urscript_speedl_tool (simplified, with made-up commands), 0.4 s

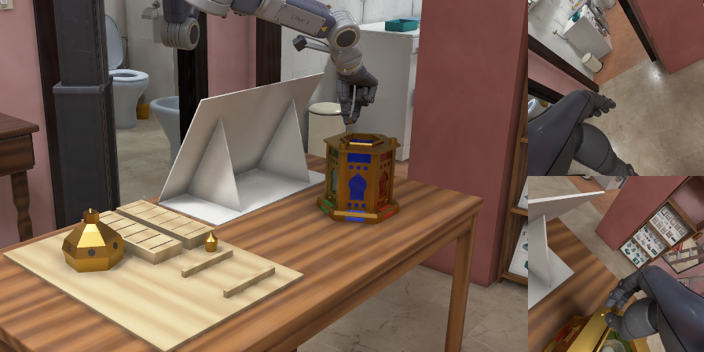R 193 357 1429, 0 100 0, 48 0 88, 6, tips 15 37 124, 24 55 125, 7 60 125, -10 43 56, -22 42 51. L -96 199 2168, 0 100 0, -48 0 -88, 96, tips 15 12 123, 21 -106 124, 4 -106 125, -13 -107 122, -28 -104 102. Base. Camera 553, 0 33 94, 100 -1 0

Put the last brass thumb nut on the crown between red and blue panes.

right: speedl(in_tool([0.003, 0.001, 0.019, -0.01, -0.01, -0.01]), a=5)
right: rq_move(255)
right: set_thumb([0.001, 0.001, 0.003])
right: set_index([0.000, 0.000, 0.000])
right: set_middle([0.000, 0.000, 0.000])
right: set_ring([0.000, 0.000, 0.000])
right: set_little([0.000, 0.000, 0.000])
left: speedl(in_tool([-0.001, 0.001, 0.000, 0.00, 0.00, 0.00]), a=5)
left: rq_move(0)
left: set_thumb([0.000, 0.000, 0.000])
left: set_index([0.000, 0.000, 0.000])
left: set_middle([0.000, 0.000, 0.000])
left: set_ring([0.000, 0.000, 0.000])
left: set_little([0.000, 0.000, 0.000])
set_base([0.000, 0.000, 0.000])
